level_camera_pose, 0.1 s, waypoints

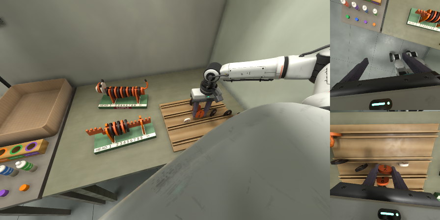R 188 530 428, 0 100 0, -100 0 -10, 46. L -399 244 -21, 0 100 0, 79 0 61, 128. Base. Head -38 49. Camera 587, 0 76 65, 100 0 0
R547633357500600500400500490046 L400561245500600500579500561128 B500500500 E500500

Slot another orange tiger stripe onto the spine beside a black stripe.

R540623355500600500400500490036 E503500
